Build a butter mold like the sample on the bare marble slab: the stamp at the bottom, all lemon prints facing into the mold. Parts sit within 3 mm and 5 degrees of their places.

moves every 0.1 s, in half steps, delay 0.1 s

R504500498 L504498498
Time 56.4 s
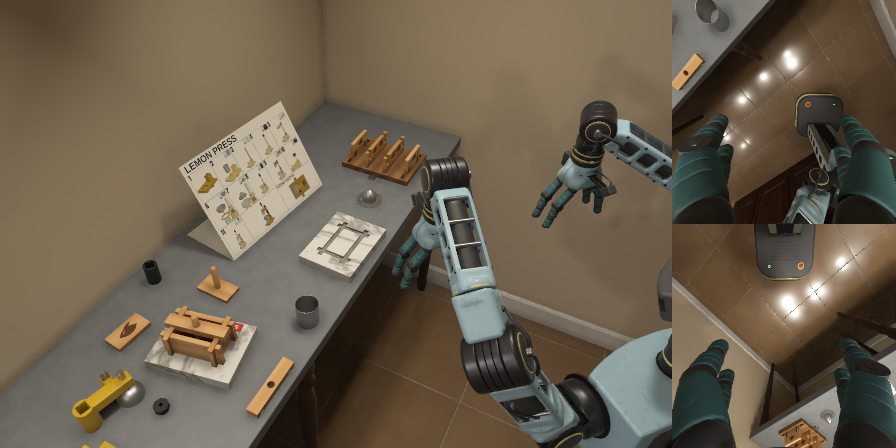C542 R629699477500600500406500465112t519434631i519566631m481566631r481434631e690681450 L549698434500600500594500535112t519566631i519434631m481434631r481566631e564680369

R504496498 L504494498
R504486498e498488500 L502486498e500488502
R502472500e498474500 L502472500e500472502
R502456500e498456502 L502456500e498456502
R502442498e496448500 L504442500e500446504
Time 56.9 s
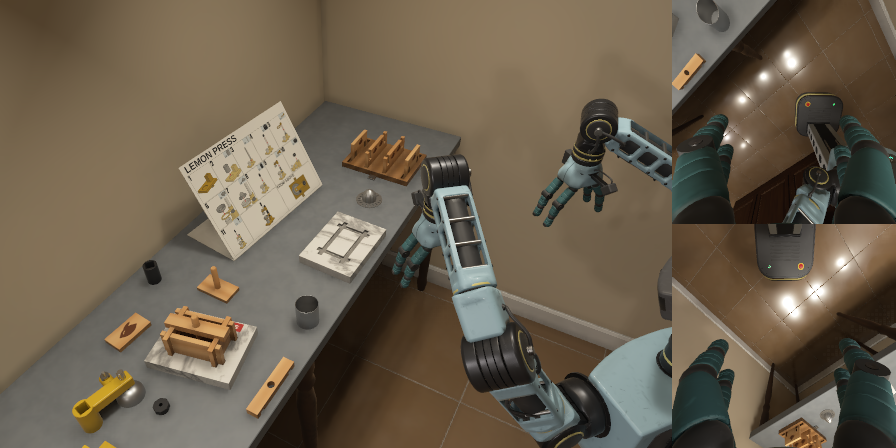C542 R629696477500600500406500465112t519434631i519566631m481566631r481434631e690678450 L548695434500600500594500535112t519566631i519434631m481434631r481566631e564676369

R504430498e487442489 L504428498e503440508
R504432498e489442491 L504430498e503440506
R504436500e491442493 L504434498e502442504
R504440498e496444498 L504440500e500444502
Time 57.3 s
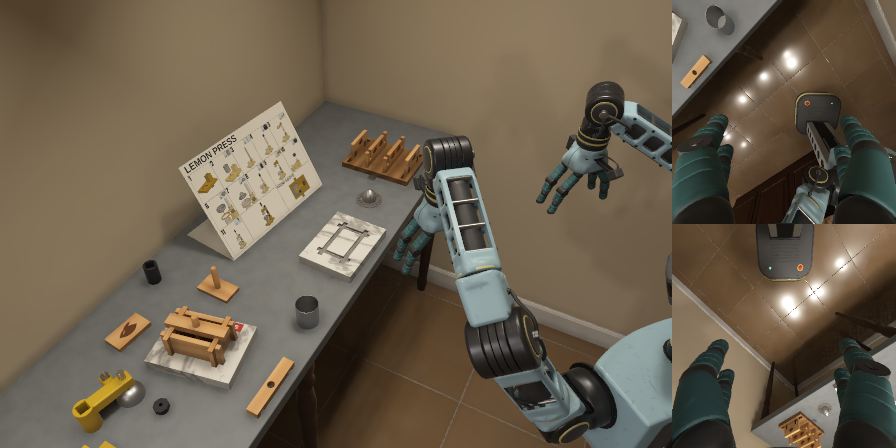C542 R629687477500600500406500465112t519434631i519566631m481566631r481434631e688671449 L549686434500600500594500535112t519566631i519434631m481434631r481566631e565669370

R504442500e498444498 L502442500e500442502
R504442500e498444498 L502442500e500442502
R502442498e498444500 L502442498e500444502
R502442498e498444502 L504442498e498444500
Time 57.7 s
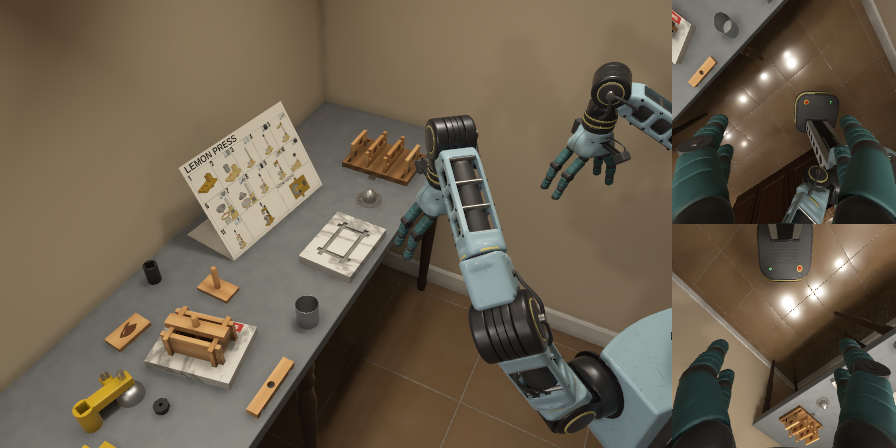C542 R629677477500600500406500465112t519434631i519566631m481566631r481434631e688660448 L548676434500600500594500535112t519566631i519434631m481434631r481566631e565658370

R502442498e498444502 L504442498e498442500
R504442498e500444504 L504442498e500442500
R504442500e500444502 L504442500e500442502
R504442500e498444500 L504440500e500442502
